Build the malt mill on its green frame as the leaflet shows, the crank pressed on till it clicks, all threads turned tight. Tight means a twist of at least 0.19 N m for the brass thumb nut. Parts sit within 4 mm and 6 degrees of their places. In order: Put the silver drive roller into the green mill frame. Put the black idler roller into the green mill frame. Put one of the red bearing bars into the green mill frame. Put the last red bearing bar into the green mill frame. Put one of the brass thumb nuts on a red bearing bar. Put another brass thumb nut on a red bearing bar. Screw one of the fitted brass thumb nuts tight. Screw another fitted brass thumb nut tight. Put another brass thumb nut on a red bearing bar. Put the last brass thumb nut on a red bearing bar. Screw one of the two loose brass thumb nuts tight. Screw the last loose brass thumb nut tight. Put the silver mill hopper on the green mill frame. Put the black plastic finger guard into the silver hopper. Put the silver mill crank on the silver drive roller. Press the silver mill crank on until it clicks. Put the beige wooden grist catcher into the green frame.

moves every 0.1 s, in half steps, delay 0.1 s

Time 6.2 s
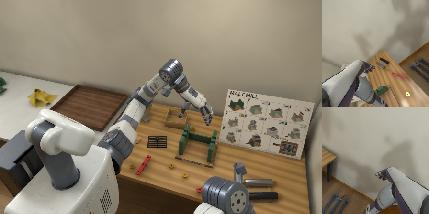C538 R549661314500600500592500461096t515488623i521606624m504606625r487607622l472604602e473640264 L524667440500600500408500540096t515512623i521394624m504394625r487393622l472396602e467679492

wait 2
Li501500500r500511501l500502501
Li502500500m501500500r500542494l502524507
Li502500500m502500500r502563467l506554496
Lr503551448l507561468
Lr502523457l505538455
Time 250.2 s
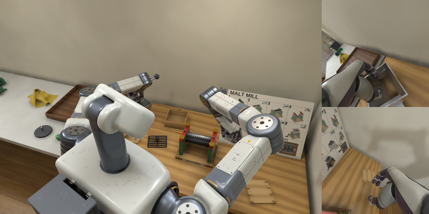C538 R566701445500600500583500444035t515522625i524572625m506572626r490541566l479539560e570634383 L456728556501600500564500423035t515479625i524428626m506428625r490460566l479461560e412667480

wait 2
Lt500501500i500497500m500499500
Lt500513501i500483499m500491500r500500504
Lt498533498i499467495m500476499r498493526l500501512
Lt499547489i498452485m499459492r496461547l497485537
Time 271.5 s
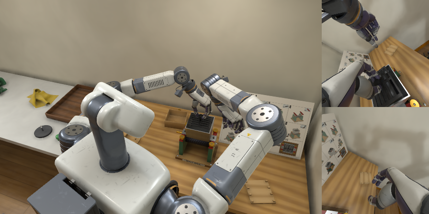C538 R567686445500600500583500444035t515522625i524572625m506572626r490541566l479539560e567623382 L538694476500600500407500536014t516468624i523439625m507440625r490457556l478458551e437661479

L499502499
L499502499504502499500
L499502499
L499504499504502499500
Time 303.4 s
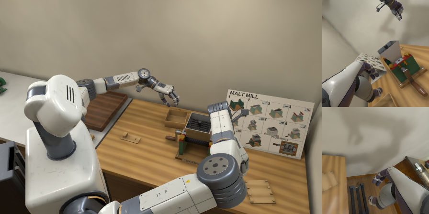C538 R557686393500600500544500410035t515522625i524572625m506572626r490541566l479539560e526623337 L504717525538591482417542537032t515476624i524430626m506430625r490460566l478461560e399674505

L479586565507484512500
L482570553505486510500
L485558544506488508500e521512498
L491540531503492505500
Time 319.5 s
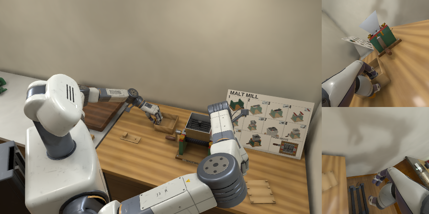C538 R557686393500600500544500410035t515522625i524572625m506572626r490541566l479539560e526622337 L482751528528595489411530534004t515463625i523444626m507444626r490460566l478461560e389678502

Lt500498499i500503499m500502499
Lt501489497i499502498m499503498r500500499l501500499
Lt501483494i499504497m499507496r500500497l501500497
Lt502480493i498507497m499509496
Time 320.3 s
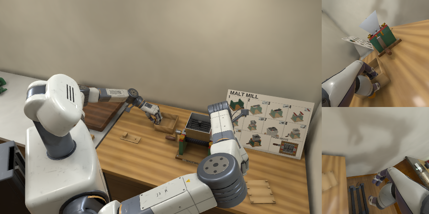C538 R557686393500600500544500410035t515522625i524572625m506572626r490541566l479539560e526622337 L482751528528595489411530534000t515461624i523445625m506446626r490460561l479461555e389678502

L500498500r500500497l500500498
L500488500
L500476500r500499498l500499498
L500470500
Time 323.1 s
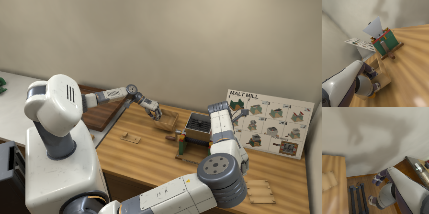C538 R557686393500600500544500410035t515522625i524572625m506572626r490541566l479539560e526623337 L482744528529595489411530534000t515461624i524446625m506446626r490458556l478458550e385687497

L476472476
L465460463
L459454455e436448498
L461452443498502499500e435464487
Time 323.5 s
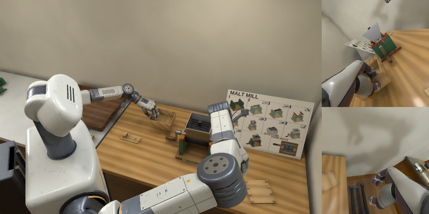C538 R557686393500600500544500410035t515522625i524572625m506572626r490541566l479539560e526623337 L476737521529595490411530534000t515461624i523445625m507446625r490457556l478458550e374678497

L462454432e434496470
L460458424498502499500e432522455
L461464405501504498500e434526449
L468472382501504498500e439512453
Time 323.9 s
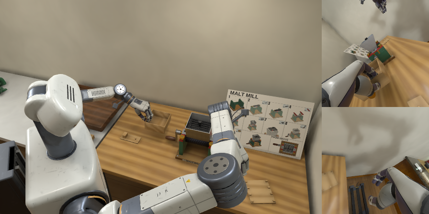C538 R557686393500600500544500410035t515522625i524572625m506572626r490541566l479539560e526623337 L468728505529595489412531536000t515461624i523445625m507446625r490457556l478458550e361680489

L483488366500506500500
L495502361498506499500
L504512357498508499500
L509516363e500480508
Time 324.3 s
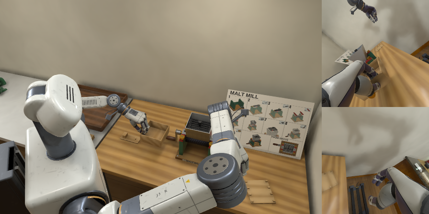C538 R557686393500600500544500410035t515522625i524572625m506572626r490541566l479539560e526623337 L466728477528595488413531539000t515461624i523445625m507446625r490457556l478458550e353679484

L517516378500500500500e521470529
L525514393500496500500e535482535
L532512405499492498500e536536511
L543510419499484498500
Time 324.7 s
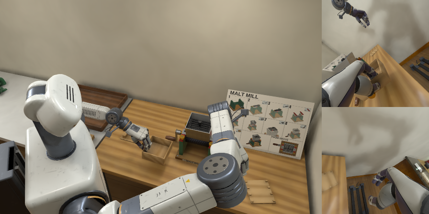C538 R557686393500600500544500410035t515522625i524572625m506572626r490541566l479539560e526622337 L471731454528595488412530537000t515461624i523445625m507446625r490457556l478458550e359678489

L553510426499476498500e538648436
L564510431500470500500t500484494e559648428
L582512433500460500500e589648416
L603512434501450498500e615644399
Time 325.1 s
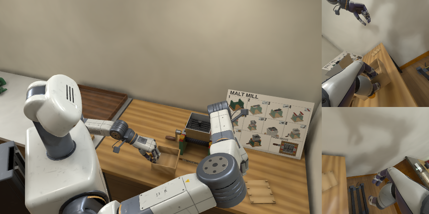C538 R557686393500600500544500410035t515522625i524572625m506572626r490541566l479539560e526623337 L484734439530595494406530518000t515461624i523445625m507446625r490457556l478458550e371709474

L605510439501446498500e624634368
L595510447501446498500e613606344
L579512457500446500500e600574352
L568510466500444500500e593542390
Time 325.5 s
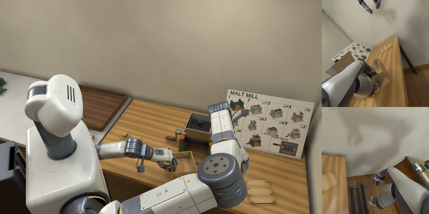C538 R557686393500600500544500410035t515522625i524572625m506572626r490541566l479539560e526623337 L504736428530595505407531481000t515461624i523445625m507446625r490457556l478458550e395731446

L557510477502444501500e587520430
L548510487502446501500e582506455
L538510492502448501500e579500471
L533508495501450498500e578496481
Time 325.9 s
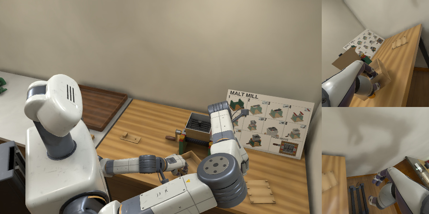C538 R557686393500600500544500410035t515522625i524572625m506572626r490541566l479539560e526622337 L515738425525595517421530447000t515461624i523445625m507446625r490457556l478458550e412734434

L528506496501454498500e571494479
L526506497500460500500e560492466
L521506498500466500500e547492460
L518504497500470500500e545490474
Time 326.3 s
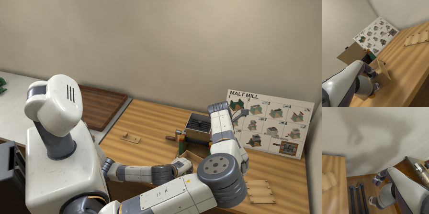C538 R557686393500600500544500410035t515522625i524572625m506572626r490541566l479539560e526623337 L520740424520595523440531426000t515461624i523445625m507446625r490457556l478458550e425732428

L515504498502474501500e543488488
L513502500502480501500e537488494
L511502499500486500500e527492500
L507500498500490500500e520494502
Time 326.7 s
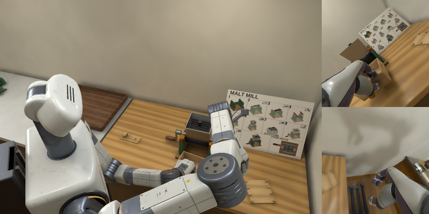C538 R557686393500600500544500410035t515522625i524572625m506572626r490541566l479539560e526623337 L522740424516595527452531418000t515461624i523445625m507446625r490457556l478458550e432730427

Le512496503
hold
hold
L499500502
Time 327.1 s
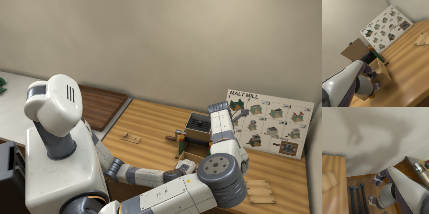C538 R557686393500600500544500410035t515522625i524572625m506572626r490541566l479539560e526623337 L523740424515595527454531417000t515461624i523445625m507446625r490457556l478458550e434730427

L501502502504500501500e503498509
L501506504506500502500t500485494i499508497m499511494e508496517
L503506505506500502500
L501504502504500501500
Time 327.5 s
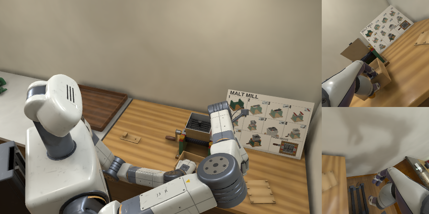C538 R557686393500600500544500410035t515522625i524572625m506572626r490541566l479539560e526623337 L523741425515594530453533418001t515461624i524446625m508446625r490457556l478458550e435729429

L501502502504500501500
L501504502504500501500
L503504503504502501500
L503504503504502499500
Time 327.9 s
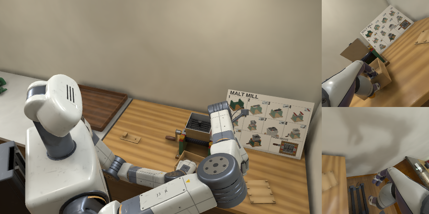C538 R557686393500600500544500410035t515522625i524572625m506572626r490541566l479539560e526623337 L523742426514594532453535419001t515461624i524446625m508446625r490457556l478458550e435729430

L501504504504500499500
L501504504504500501500
L501504502506500502500
L503504503
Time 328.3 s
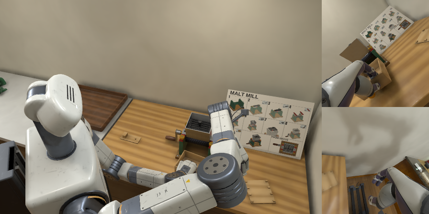C538 R557686393500600500544500410035t515522625i524572625m506572626r490541566l479539560e526623337 L524743427514593535452537420001t515461624i524446625m508446625r490457556l478458550e435729430

L502504507
L503502509502500501500
L503500511
L503500511
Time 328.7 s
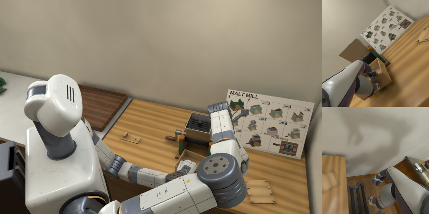C538 R557686393500600500544500410035t515522625i524572625m506572626r490541566l479539560e526623337 L524744428513592536452538421001t515461624i524446625m508446625r490457556l478458550e435729431

L503500511
L503500509
L501500511
L497500510502498499500
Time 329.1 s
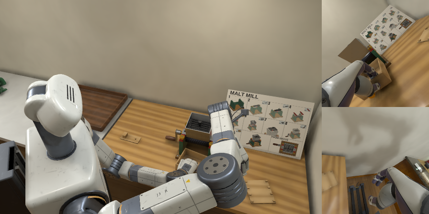C538 R557686393500600500544500410035t515522625i524572625m506572626r490541566l479539560e526623337 L525744431513592536452538421001t515461624i524446625m508446625r490457556l478458550e435729432

L493500508502496499500
L494500507500496500500t501484494i498507497m497512493
L496500507500496500500
L498500508500496500500
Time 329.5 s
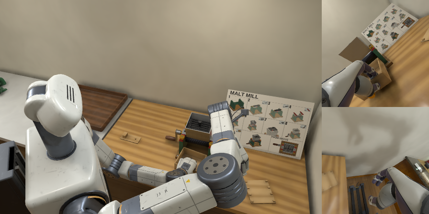C538 R557686393500600500544500410035t515522625i524572625m506572626r490541566l479539560e526623337 L524744432513592537455538420001t515461624i523446625m506446625r490457556l478458550e435729432

L502500507500496500500
L507500506500496500500
L507500506502496501500
L507500506502496501500
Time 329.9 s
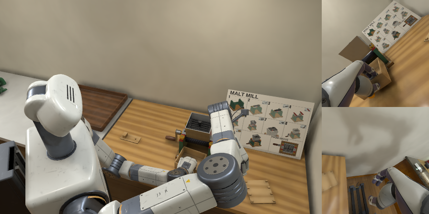C538 R557686393500600500544500410035t515522625i524572625m506572626r490541566l479539560e526623337 L525745434512592537457538418000t515461624i523446625m505446625r490457556l478458550e436729432

L508500507500496500500
L508498507500496500500
L508500507500496500500
L508500507500496500500
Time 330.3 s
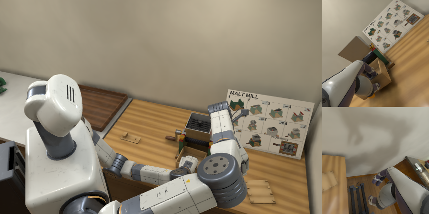C538 R557686393500600500544500410035t515522625i524572625m506572626r490541566l479539560e526623337 L526745435510592537459538417000t515461624i523446625m505446625r490457556l478458550e437728432

L508500509500496500500
L508500509500496500500
L508502509500496500500
L508500507502496501500
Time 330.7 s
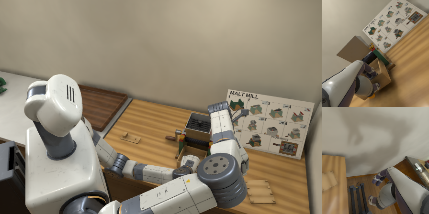C538 R557686393500600500544500410035t515522625i524572625m506572626r490541566l479539560e526623337 L528745437509592537461538416000t515461624i523446625m505446625r490457556l478458550e439727431

L505500504
hold
hold
hold
hold
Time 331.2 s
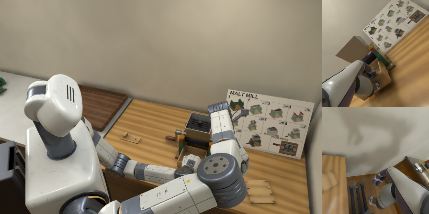C538 R557686393500600500544500410035t515522625i524572625m506572626r490541566l479539560e526623337 L529745437509592538462538416001t515461624i523446625m505446625r490457556l478458550e440727431

L508504515500498500500
L518508532
L522508544e514490525
L522504546501498498500
L519502541
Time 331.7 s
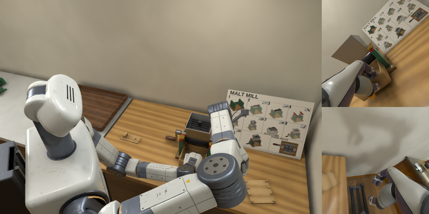C538 R557686393500600500544500410035t515522625i524572625m506572626r490541566l479539560e526622337 L532747444508592538463538415001t515461624i523446625m505446625r490457556l478458550e442725435

L514502531500498500500
L508500517
hold
hold
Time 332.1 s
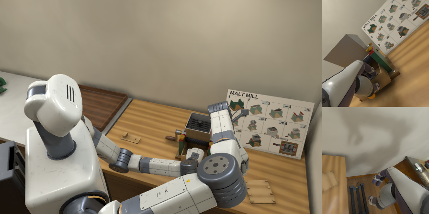C538 R557686393500600500544500410035t515522625i524572625m506572626r490541566l479539560e526623337 L535747449508592538464538415001t515461624i523446625m505446625r490457556l478458550e443725436

hold
Lt500492498i499504499m500507497
Lt501500500i500501500m500501500
Lt500502500i500498500m500498500
Lt500504500i500496500m500496500
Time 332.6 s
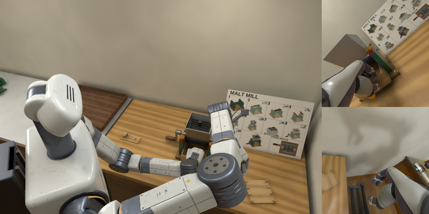C538 R557686393500600500544500410035t515522625i524572625m506572626r490541566l479539560e526623337 L535747449508592538464538415004t515463625i523444625m505445626r490457556l478458550e443725436

Lt500506499i500493499m500493499r500501502l500501501
Li500494500m501493500r500502504l501502505
Lt500503500m501496500r500501503l500501504
Lr500501506l501502504
